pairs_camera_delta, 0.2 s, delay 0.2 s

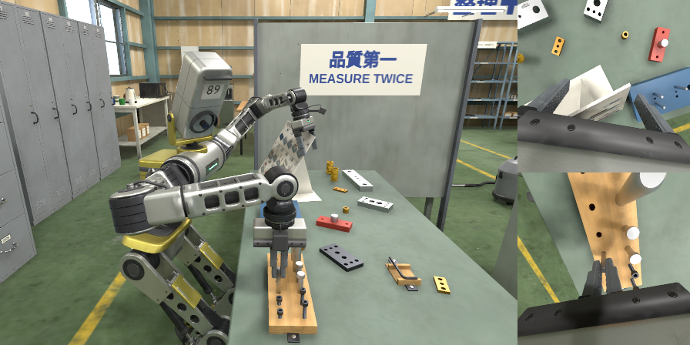R 45 221 737, 0 95 30, 100 0 -1, 8. L 197 -91 1287, 25 96 14, -51 25 -82, 110. Base. Camera 509, 0 -95 -30

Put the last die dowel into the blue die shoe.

R: position x=+2 y=-35 z=+33 grip=-8 | L: position x=+0 y=+0 z=+0 | base forward=+0 left=+0 turn_left=+0.0
